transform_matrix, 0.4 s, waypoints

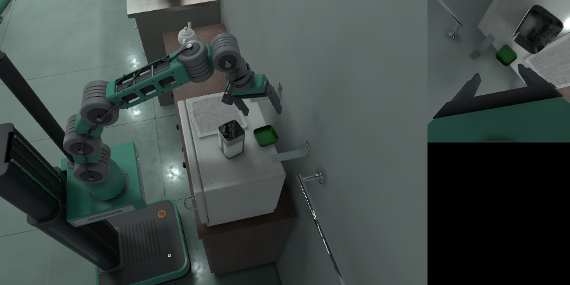R 645 -84 1293, 42 -6 -91, -76 52 -39, 100. Camera 367 -656 2020, 11 56 -82, 96 -27 -5
matrix: -0.495 -0.761 0.419 0.645 -0.852 0.519 -0.064 -0.084 -0.169 -0.389 -0.906 1.293; gripper: 0.100

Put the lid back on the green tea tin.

matrix: -0.801 -0.474 0.365 0.650 -0.526 0.849 -0.052 -0.085 -0.285 -0.234 -0.930 1.270
